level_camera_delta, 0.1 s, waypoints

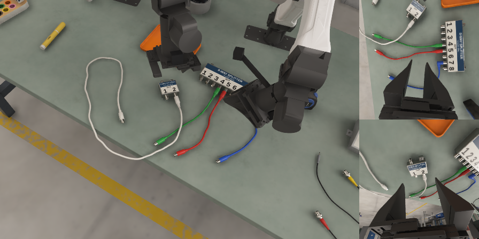R 20 686 537, 7 96 -27, 97 0 25, 72. L 184 661 441, -44 88 19, 69 19 69, 32. Camera 1621, 6 87 48, 100 -7 0

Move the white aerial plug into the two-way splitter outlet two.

R496490508504500502500 L500501500500498500500
